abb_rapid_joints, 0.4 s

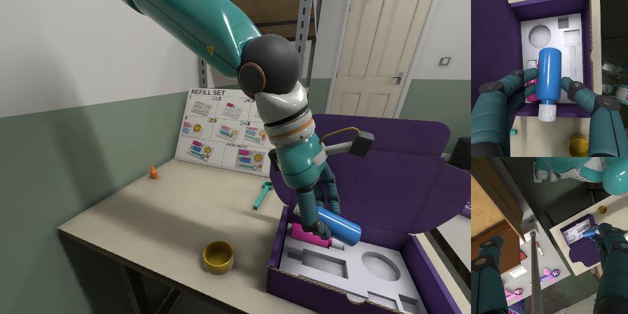R joints 21 141 26 124 -21 79 134, 230 -190 470, 2 19 -98, -1 98 19, 126, tips 0 -75 146, 12 74 147, -12 74 147. L joints 94 66 -107 120 -115 35 -77, 436 137 115, 28 -33 -90, -93 -32 -17, 28, tips 0 23 145, 12 -22 146, -12 -23 146. Torso joints 483. Base. Head 46 24. Camera 173 66 324, 64 66 -40, 72 -70 0
T_ROB_R: MoveAbsJ [21.1,141.1,25.5,123.7,-20.5,79.0,134.0], vmax, fine, tool0;
T_ROB_R: g_MoveTo 126.1;
T_ROB_R: Set_thumb [0.0,-74.9,145.6];
T_ROB_R: Set_index [11.5,73.7,146.7];
T_ROB_R: Set_middle [-11.5,73.7,146.7];
T_ROB_L: MoveAbsJ [93.8,65.9,-106.5,120.0,-115.1,35.4,-77.1], vmax, fine, tool0;
T_ROB_L: g_MoveTo 27.9;
T_ROB_L: Set_thumb [0.0,22.7,144.9];
T_ROB_L: Set_index [11.5,-22.1,146.5];
T_ROB_L: Set_middle [-11.5,-22.5,146.1];
Set_torso [483.1];
Set_base [0.0,0.0,0.0];
Set_head [45.9,23.8];

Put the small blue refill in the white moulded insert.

T_ROB_R: Set_index [11.5,73.6,146.8];
T_ROB_R: Set_middle [-11.5,73.6,146.8];
T_ROB_L: MoveAbsJ [83.0,64.1,-104.2,115.2,-126.3,28.3,-70.4], vmax, fine, tool0;
T_ROB_L: g_MoveTo 13.1;
T_ROB_L: Set_thumb [0.0,12.8,141.7];
T_ROB_L: Set_index [11.5,-13.1,143.9];
T_ROB_L: Set_middle [-11.5,-15.2,143.9];
